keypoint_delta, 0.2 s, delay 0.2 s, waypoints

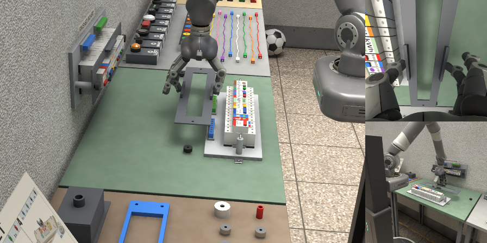R 72 740 1692, 0 100 0, -100 0 8, 94, tips 0 -61 176, 30 94 176, 0 56 178, -30 94 176. Camera 837, 2 45 89, 100 -4 0

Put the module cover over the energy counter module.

R548481477487500500517501497t500523498i500500500m500467495r500500500
